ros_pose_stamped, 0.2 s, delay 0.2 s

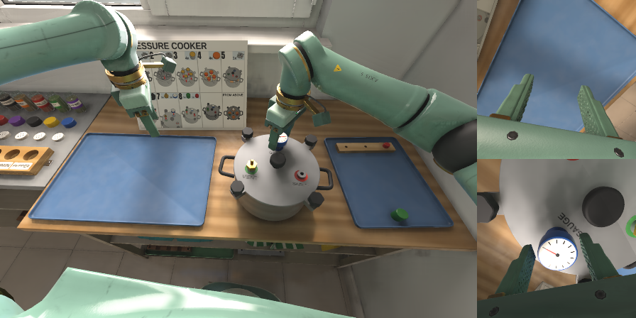R 515 -53 934, 0 2 -100, -83 55 1, 56. L 485 281 973, 1 -1 -100, -90 -44 -1, 56. Base. Head 8 54. Camera 158 10 1315, 58 8 -81, 14 -99 0
right_pose: {position: {x: 0.5149, y: -0.0527, z: 0.9337}, orientation: {x: -0.472, y: 0.882, z: 0.007, w: 0.002}}
right_gripper: {position: 0.0565}
left_pose: {position: {x: 0.4848, y: 0.2806, z: 0.9735}, orientation: {x: 0.847, y: -0.531, z: 0.007, w: 0.001}}
left_gripper: {position: 0.0561}
base: {forward: 0.0000, left: 0.0000, turn_left: 0.000}
head: {pan: 0.140, tilt: 0.944}

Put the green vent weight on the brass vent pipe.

right_pose: {position: {x: 0.5113, y: -0.0654, z: 0.9676}, orientation: {x: -0.506, y: 0.862, z: 0.009, w: 0.002}}
left_pose: {position: {x: 0.4848, y: 0.2804, z: 0.9736}, orientation: {x: 0.847, y: -0.531, z: 0.007, w: 0.001}}
